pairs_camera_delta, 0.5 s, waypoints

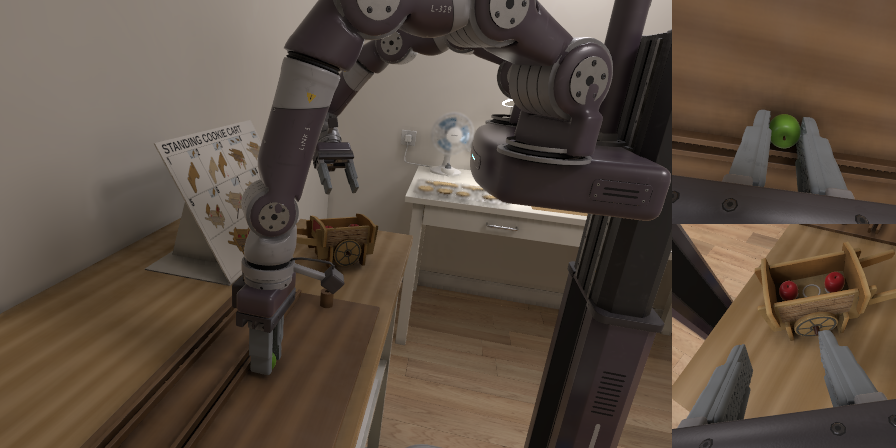R 13 -91 1138, 24 87 -44, -93 7 -37, 60. L -99 190 660, -7 94 33, -25 31 -92, 26. Base. Camera 432, 7 -94 -33

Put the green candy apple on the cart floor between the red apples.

R: position x=+0 y=+0 z=+0 | L: position x=+10 y=-25 z=+8 rotation rx=+0.4 ry=-2.4 rz=-2.2 grip=-3 | base forward=+0 left=+0 turn_left=+0.0
